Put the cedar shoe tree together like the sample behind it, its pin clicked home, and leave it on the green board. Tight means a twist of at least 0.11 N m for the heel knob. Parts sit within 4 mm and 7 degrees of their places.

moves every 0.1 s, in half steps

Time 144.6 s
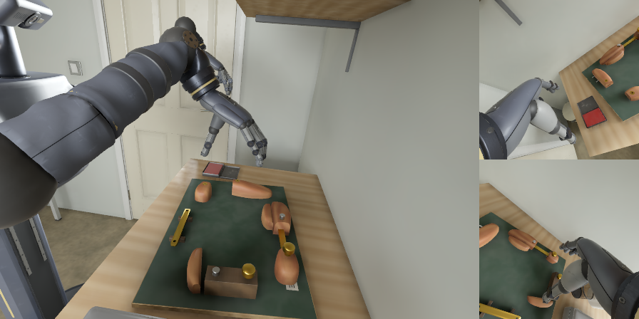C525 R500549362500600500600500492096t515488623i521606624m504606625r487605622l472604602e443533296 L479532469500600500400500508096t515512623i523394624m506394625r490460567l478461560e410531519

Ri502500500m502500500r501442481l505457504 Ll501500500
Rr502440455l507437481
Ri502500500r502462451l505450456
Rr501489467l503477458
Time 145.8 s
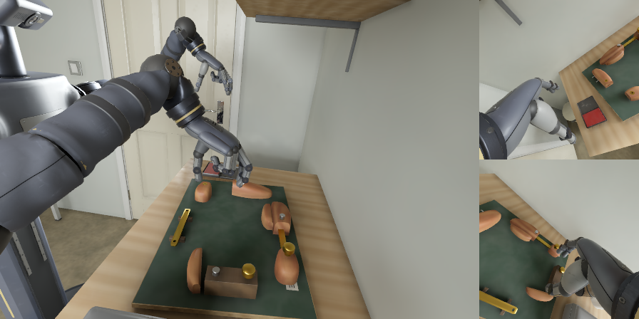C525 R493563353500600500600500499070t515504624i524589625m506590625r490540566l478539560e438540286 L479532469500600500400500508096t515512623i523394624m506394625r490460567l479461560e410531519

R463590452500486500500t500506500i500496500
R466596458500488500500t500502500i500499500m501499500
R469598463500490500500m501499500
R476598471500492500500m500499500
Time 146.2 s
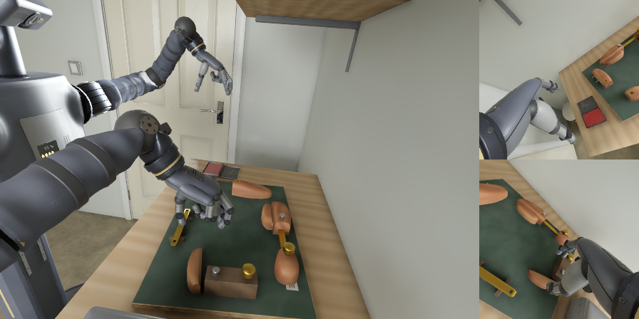C525 R486584344501600500600499507065t515507624i524587625m507588625r490540566l478539560e427552272 L479532469500600500400500508096t515512623i523394624m506394625r490460567l479461560e410531519

R484588479
R493564490500498503500
R497538497
R499516499500500500500
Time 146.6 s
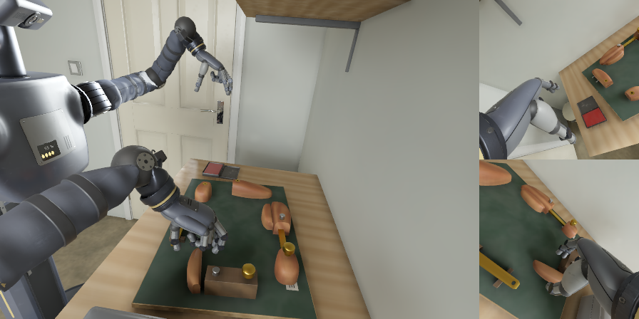C525 R484597342500600500600500509065t515507624i524587625m506588625r490540566l478539560e422558269 L479532469500600500400500508096t515512623i523394624m506394625r490460567l479461560e410531519

R500504500
hold
hold
R499504501t500506500i500494500m500494500
R499512501t500513500i500488500m500488500
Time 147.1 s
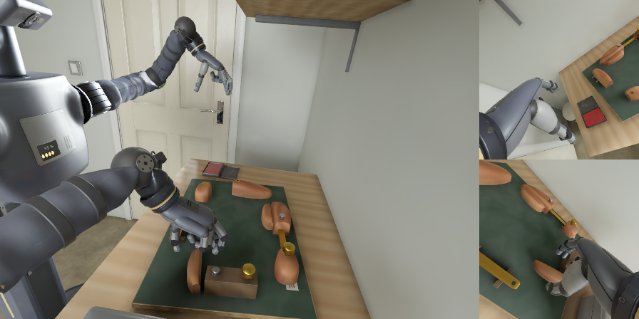C525 R484597342500600500600500509064t515507624i524586625m506587625r490540566l478539560e422559269 L479532469500600500400500508096t515512623i523394624m506394625r490460567l479461560e410531519

R499522501i500488500m500488500
R499528501t500511500i500488500m500488500
R496530501t500509500i500488500m500488500
R496530501t500509500i500488500m500488500
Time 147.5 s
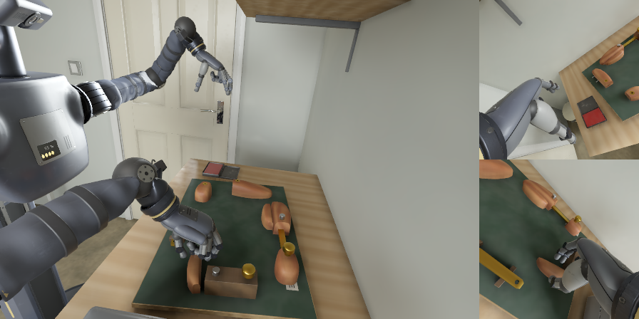C525 R484603343500600500600500509033t515522624i524570626m506571626r490540566l478539560e421561269 L479532469500600500400500508096t515512623i523394624m506394625r490460567l479461560e410531519

R499524501t500509500i500494500m500494500
R499516501t500503500i500496500m500496500
R499508501i500498499m500498499
Rt500507498i499494499m500495498r500501498l501500499
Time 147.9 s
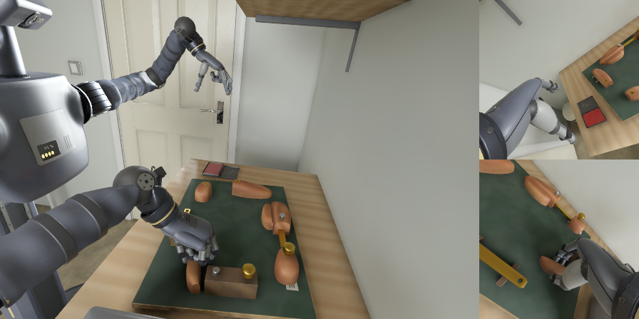C525 R484606343500600500600500509023t515526625i524564626m506565626r490540566l478539560e421563269 L479532469500600500400500508096t515512623i523394624m506394625r490460567l479461560e410531519

Rt501514496i499492498m500492497r500500497l501500497
Rt501517495i499492498m500492497r500500497
R499500499t501518495i499491497m500491497r500500497l501500497 L503500497501502501500t500496501i501506501m500504500
R499486499r500500497l501501497 L517506491504512504500t500495501m500505500
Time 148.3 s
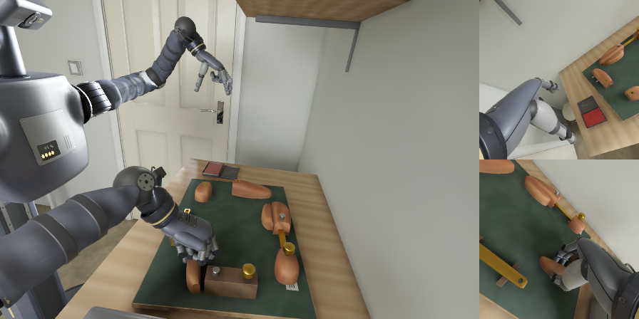C525 R484606343500600500600500509020t515527624i524562626m506564625r490540563l479539557e421563269 L479532469500600500400499509096t515511623i523396625m506395625r490460567l479461560e410531518

R500466503r500500497 L535516481509526508500t500496501m500505500
R503440514500502500500t502517495r500500497l500500498 L556528468513542513500t500496501m500501500
R505428532500504500500r500500497l500500498 L570538460514552514500t500491502i499504501m500503501r500500498l500500498
R508444566499506499500 L572548456514556514500t500498500i499500500m500502500r500500499l500500499
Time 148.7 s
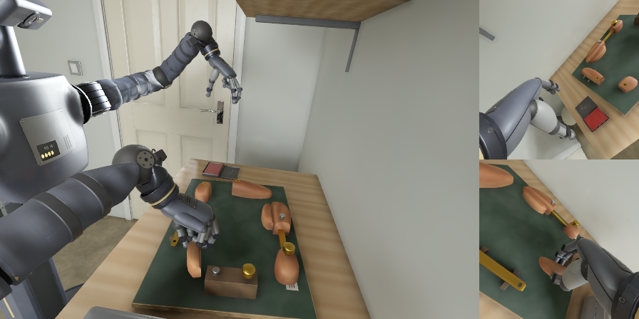C525 R484595346500600500600500507020t515527624i524562625m507563625r490540559l479540554e425558272 L490537463492599510408489537090t515505625i524401625m506399625r490460566l479461560e421529512

R509468599499508499500 L570554454511556511500
R509492616499510499500r500501498l500501499 L566560453509554508500i500498500r500500501l500500501
R511510617499512499500 L560564453506554508500e555506453
R511526614500512500500 L556570449503552508500t500501500e555514450
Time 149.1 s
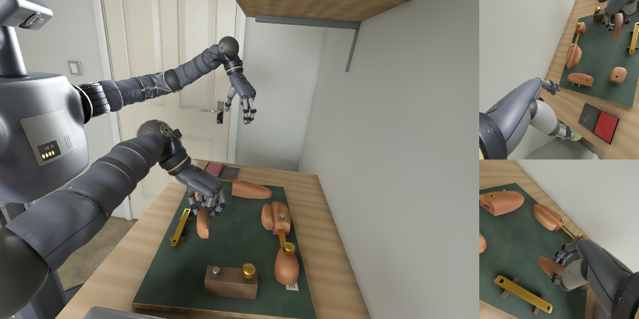C525 R486592370501600499600499500020t515527624i524562625m507563625r491541557l479541552e441558293 L505551453490597521432478570090t515505624i523400626m506401625r490460566l479461559e435530502

R509534610500510500500r499501499l500501499 L550574446501550507500e555524447
R508542603499510499500e533508606 L546578444499550504500
R506546590499510499500e525498595 L541582445497548503500
R505540564t503518495r500502499 L533586443497546503500
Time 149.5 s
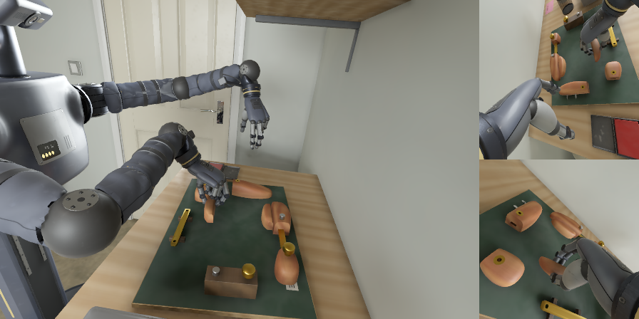C525 R488601393501600498600499492020t515527624i524562625m507563625r490541556l478542551e449559316 L515568441494597524464476590090t515506624i523400626m506401625r490460566l479461560e447537489

R502532533501502499500 L529588442494544503500
R500522511 L524590439493542501500
R499512501 L518588439492540500500
R499506499 L510572453492532500500
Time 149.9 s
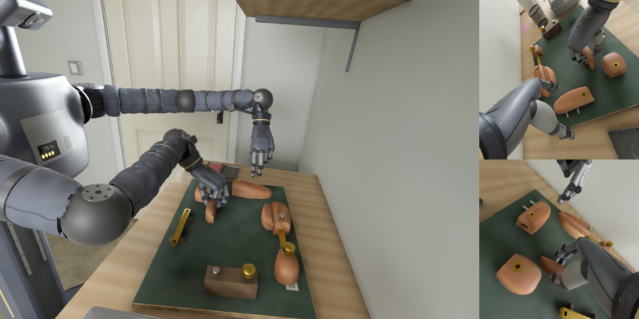C525 R489606398501600498600498491020t516527624i524562625m507563625r490543556l478542551e450561321 L521588427499598520496480598090t515506624i523400626m506401625r490460566l479461560e454547476

L504552467494522500500
L501528484497512500500e504510484
Le500498497
hold
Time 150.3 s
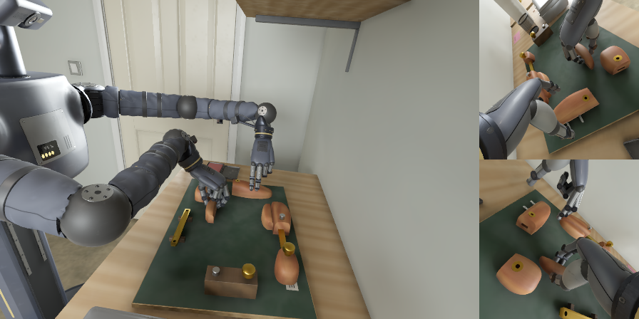C525 R489606398502600498600498491020t516527624i524562625m507563625r490543556l478542551e450561320 L522595423501598517507483598090t515506624i523400626m506401625r490460566l479461560e456550472

hold
R500502500t501513496i499493498m499493497 L500500500
R501498499t500505499i499498499m500498499
R499482499t500499500i500501500m500501500
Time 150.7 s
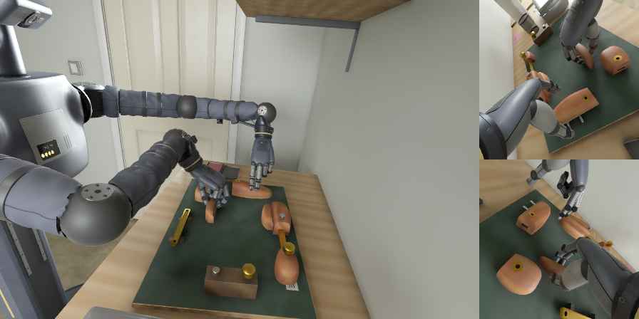C525 R489606398501600498600498491021t516526624i524562625m506563625r490543556l478542551e450561320 L522595423501598517507483598090t515506624i523400626m506401625r490460566l479461560e456550472

R499464499t500498500i500502500m500502500
R500452500t500497500i500503500m500503500
R500450500t500496500i500505500m500505500
R500468500t500498500i500507500m500506500r500499502l501498503
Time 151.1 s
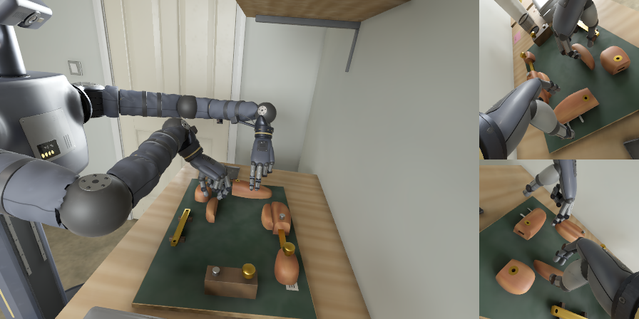C525 R489597398502600498600498491028t516523624i524566625m507567625r490543556l478542551e450556320 L522595423501598517506483598090t515506624i523400626m506401625r490460566l479461560e456550472

R500490500i500505500r500498506l500498505
R500498500t499500500r500498504l500499504
Rr500497504l500499502
R497500503t499496500i499504500m500504500r500498503l500500502
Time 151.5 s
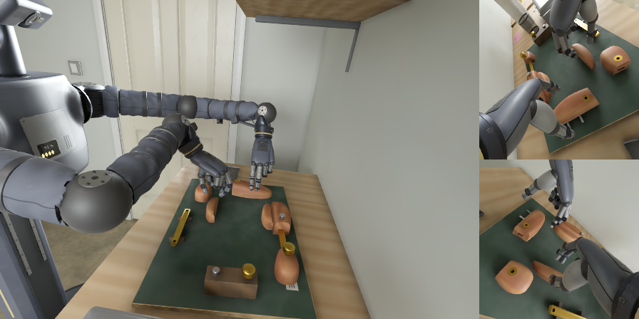C525 R489596398501600498600498491033t515522624i524571625m507571625r490540561l478540555e451555321 L522595423501598517507483598090t515506624i523400626m506401625r490460566l479461560e456550472

R490500516500504500500t500488500i499512500m500512500r500499503e503492514
R480498531500506500500t500486500i500514500m500514500r500500502l501500502e506480531
R468498555501510501500t500490500i500510500r500500502l501500502e506478557
R458498571501514501500r500500502e505466575
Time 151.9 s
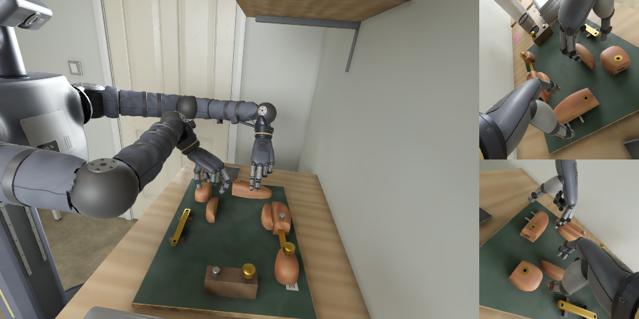C525 R485596404501600499599499486059t515510624i524584625m507584625r490539564l479539558e452552328 L522595423501598517507483598090t515506624i523400626m506401625r490460566l479461560e456550472

R462498561501510501500l500500502e502458566
R475498540500506500500r500501501e499464544
R487498518500504500500
hold
